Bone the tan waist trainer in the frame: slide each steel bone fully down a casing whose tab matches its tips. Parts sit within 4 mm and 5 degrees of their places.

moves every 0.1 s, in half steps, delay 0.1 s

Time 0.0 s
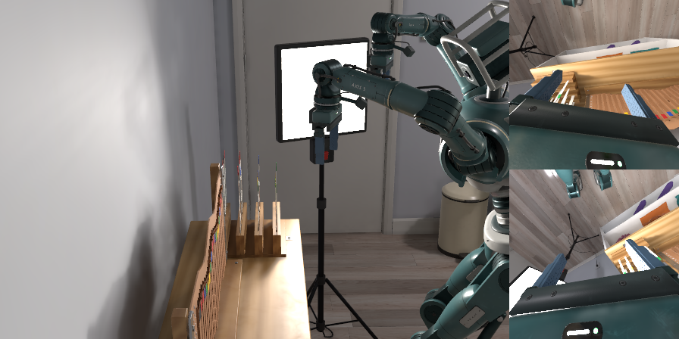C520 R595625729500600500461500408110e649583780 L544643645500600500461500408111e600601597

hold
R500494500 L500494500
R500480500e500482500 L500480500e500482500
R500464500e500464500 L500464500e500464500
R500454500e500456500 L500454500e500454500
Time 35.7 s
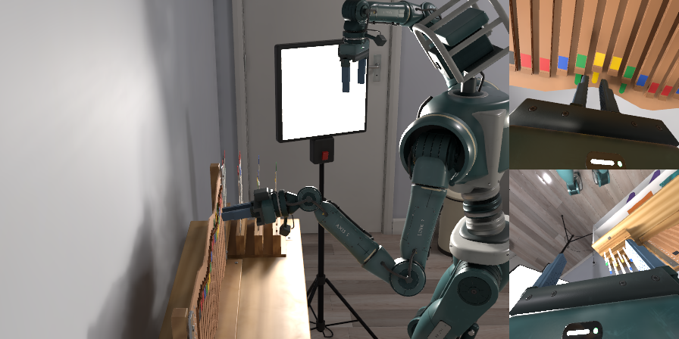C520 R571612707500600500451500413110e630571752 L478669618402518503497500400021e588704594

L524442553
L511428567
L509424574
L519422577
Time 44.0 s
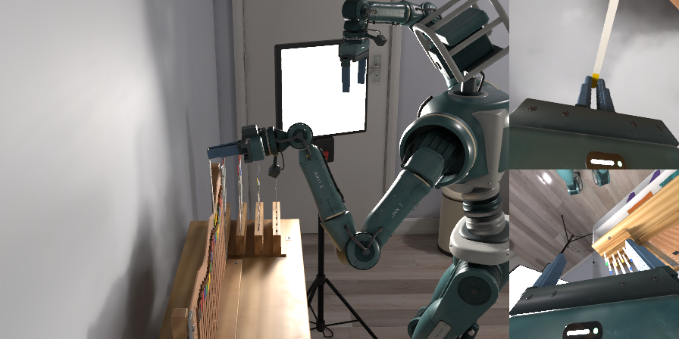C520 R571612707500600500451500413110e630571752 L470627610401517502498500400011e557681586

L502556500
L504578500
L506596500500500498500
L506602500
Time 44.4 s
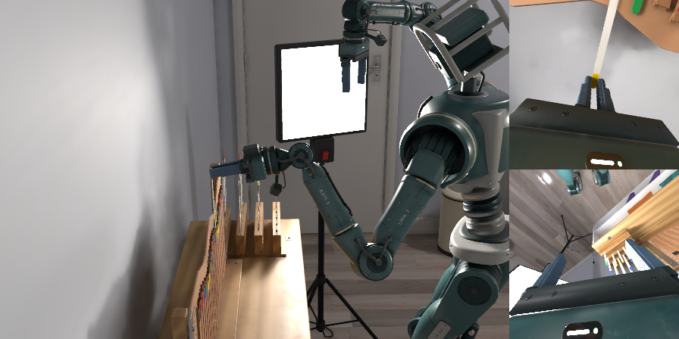C520 R571612707500600500451500413110e630571752 L471641610402517502497500400011e565689587

L504596500e570542505
L502584500e558532504
L502568500
L502548500
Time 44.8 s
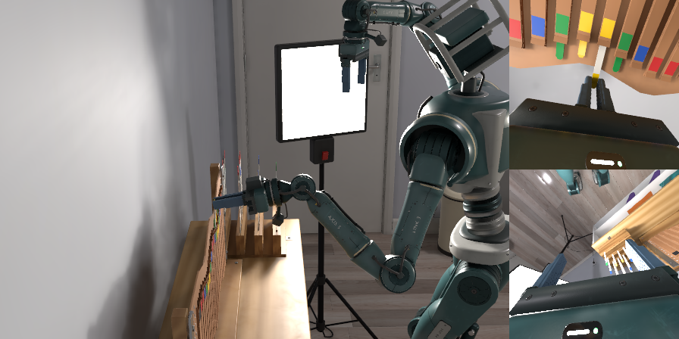C520 R571612707500600500451500413110e630571752 L472661610402518502497500400011e579698588

L500534500
L500528500
L500526500
L500528502
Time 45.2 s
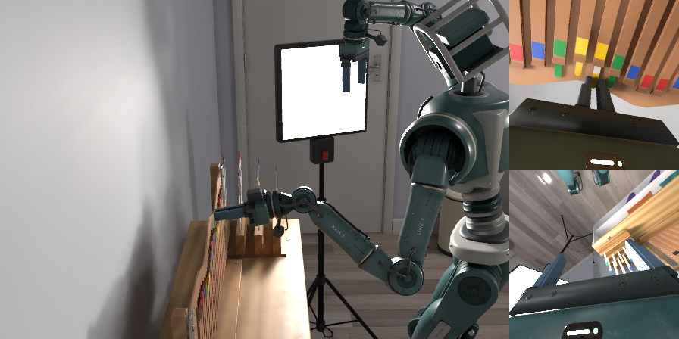C520 R571612707500600500451500413110e630571752 L472667610401517502498500400011e584701590

L498520500
L498510500
hold
hold
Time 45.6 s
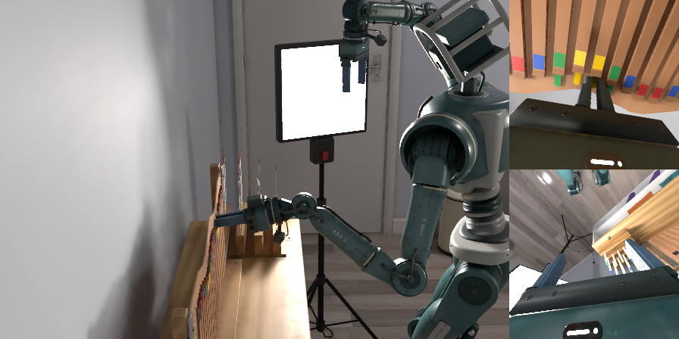C520 R571612707500600500451500413110e630571752 L472671610402517503497500400011e587702591

L514498501500500500510
L530494501
L546482504
L550472512
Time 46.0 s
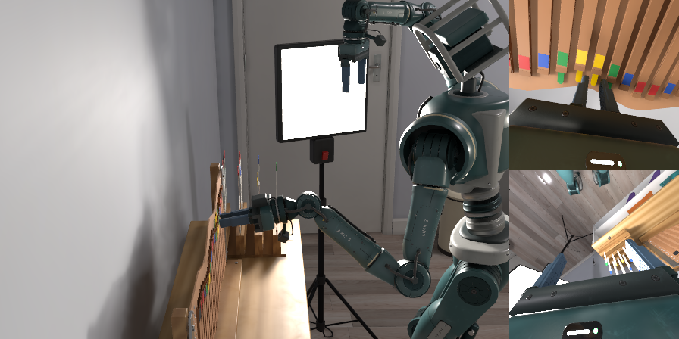C520 R571612707500600500451500413110e630571752 L477670610402518503497500400021e589702590

L537458536
L520442559
L509430574
L507426582
